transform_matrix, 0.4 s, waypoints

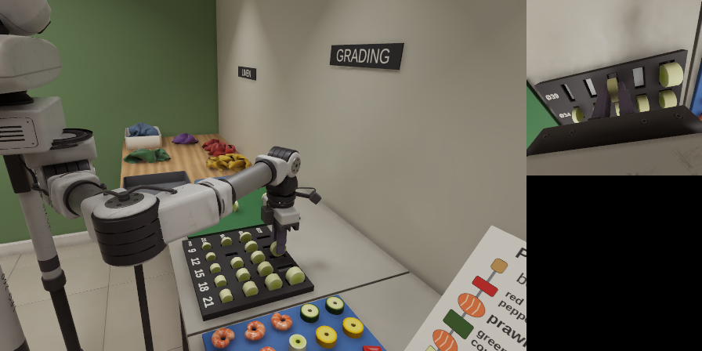R 699 -164 45, 0 0 -100, 1 -100 0, 14. Base. Camera 408 -770 492, 35 87 -36, 93 -36 3
matrix: 1.000 0.011 0.000 0.699 0.011 -1.000 -0.001 -0.164 0.000 0.001 -1.000 0.045; gripper: 0.014
base: 0.000 0.000 0.000

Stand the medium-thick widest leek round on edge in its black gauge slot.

matrix: 1.000 0.011 0.000 0.699 0.011 -1.000 -0.001 -0.163 0.000 0.001 -1.000 0.031; gripper: 0.011
